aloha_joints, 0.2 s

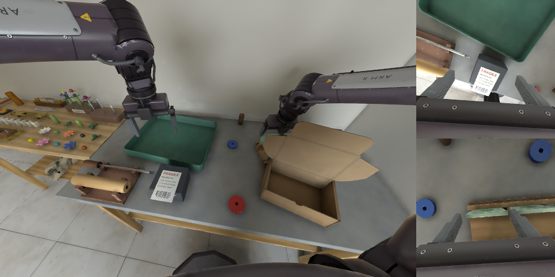R joints -41 135 21 96 -44 16 -40, 576 -375 104, 30 -3 -95, -10 -100 0, 87. L joints 139 19 -124 92 -75 44 154, 500 111 246, 0 0 -100, 0 -100 0, 110. Torso joints 658. Base. Camera 137 -12 552, 70 -9 -71, -13 -99 0
[2.420, 0.339, -2.162, 1.602, -1.311, 0.776, 2.694, 1.00, -0.711, 2.361, 0.374, 1.673, -0.776, 0.283, -0.695, 0.79, 0.658, 0.000, 0.000, 0.000]

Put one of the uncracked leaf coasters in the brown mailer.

[2.420, 0.338, -2.162, 1.601, -1.311, 0.777, 2.693, 1.00, -0.747, 2.366, 0.376, 1.656, -0.752, 0.270, -0.694, 0.79, 0.658, 0.000, 0.000, 0.000]
